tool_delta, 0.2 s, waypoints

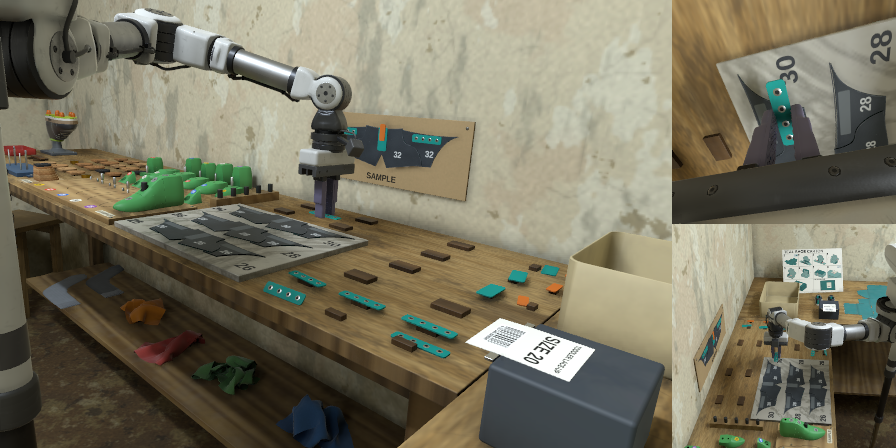R -10 210 938, 0 100 0, -67 0 -75, 17. Base. Camera 280, 1 24 97, 100 -6 0

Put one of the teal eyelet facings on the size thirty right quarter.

R471472513500500500492
